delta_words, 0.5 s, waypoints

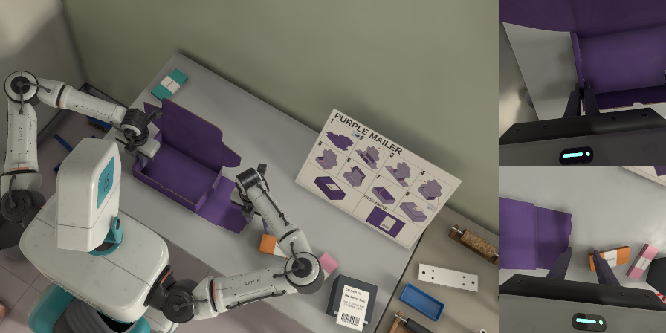R 183 1648 564, 20 97 -12, 85 -23 -48, 53. L -187 1642 754, -1 100 0, 87 1 -50, 9. Base. Camera 1686, 9 91 42, 100 -9 0

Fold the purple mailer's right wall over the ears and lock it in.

R left 24 up 33 away 13 tipaway 5 tipleft 7 open 1 L right 2 near 1 tipaway 0 close 9 B500500500
